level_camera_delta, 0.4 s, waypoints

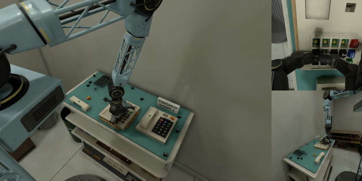R -78 845 650, 3 100 6, 53 -7 85, 6, tips 0 -16 158, 30 114 166, 0 13 160, -30 115 164. Base. Camera 896, 2 68 74, 100 -3 0

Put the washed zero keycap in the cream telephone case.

R500500500500500500505t500498500i500502498m500504500r500502499 B500500500
